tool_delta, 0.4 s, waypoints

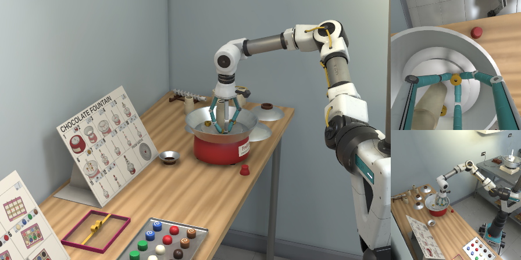R 110 954 2082, 0 100 9, -85 4 -53, 19, tips 0 -16 199, 14 8 199, -10 11 199. Base. Camera 1078, 0 42 91, 100 0 0

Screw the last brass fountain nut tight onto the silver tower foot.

R500499500501501513484t500513496i479496493m509481494
